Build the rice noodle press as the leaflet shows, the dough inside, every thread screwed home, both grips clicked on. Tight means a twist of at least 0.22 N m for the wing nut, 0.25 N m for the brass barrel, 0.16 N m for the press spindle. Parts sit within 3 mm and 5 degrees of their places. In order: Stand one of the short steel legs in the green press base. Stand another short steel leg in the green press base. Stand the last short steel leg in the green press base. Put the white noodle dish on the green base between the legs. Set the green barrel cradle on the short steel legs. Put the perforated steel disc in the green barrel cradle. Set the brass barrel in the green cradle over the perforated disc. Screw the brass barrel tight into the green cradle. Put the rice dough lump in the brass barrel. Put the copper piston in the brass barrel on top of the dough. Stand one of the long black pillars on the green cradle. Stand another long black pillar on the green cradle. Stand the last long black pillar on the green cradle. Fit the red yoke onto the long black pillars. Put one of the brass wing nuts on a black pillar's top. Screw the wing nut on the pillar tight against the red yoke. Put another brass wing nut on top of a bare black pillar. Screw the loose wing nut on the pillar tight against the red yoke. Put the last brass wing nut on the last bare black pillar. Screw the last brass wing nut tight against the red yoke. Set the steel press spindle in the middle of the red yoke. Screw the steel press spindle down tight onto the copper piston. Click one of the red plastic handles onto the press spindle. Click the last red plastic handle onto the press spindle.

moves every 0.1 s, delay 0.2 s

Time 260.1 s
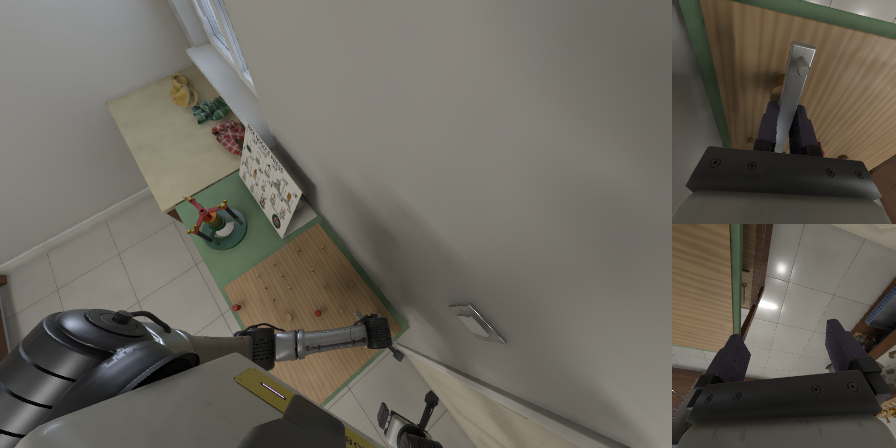C568 R547693184500600500589500455094e531621107 L533719239500600500420500440018e453659230 E527568

L494454505500495500500
L479460514500485500500e485501490
L465472523500475500500e475501485
L456483528500470501500
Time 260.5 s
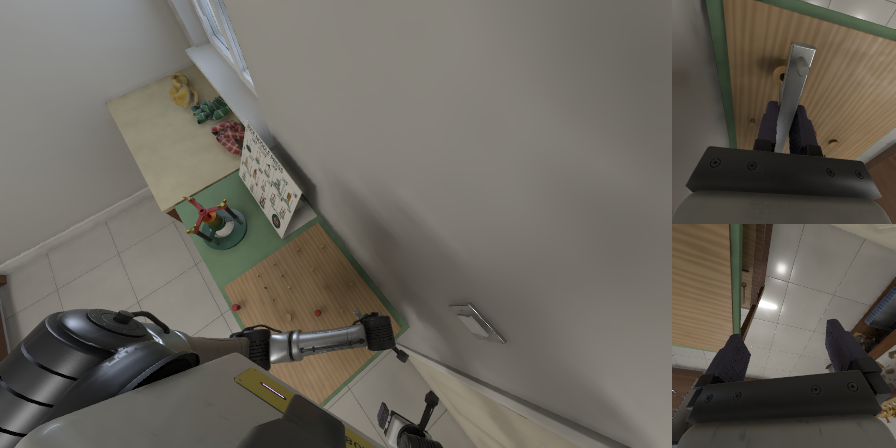C568 R547692184500600500589500455094e531621108 L530702241501600500424500435018e450659229 E527568

L454487530500467501500
L454489531500466501500
L454490531500467501500
L454490531500467501500
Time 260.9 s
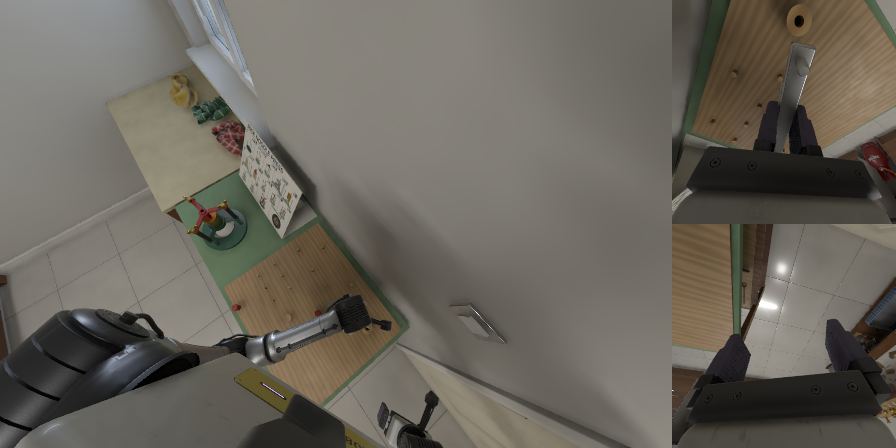C568 R547692184500600500589500455094e531621107 L512694253501600499461500408018e439659222 E527568

L454490531501466500500e485496483
L453490531501466500500e490496483
L453490530500467501500e494496487
L454489531500467501500
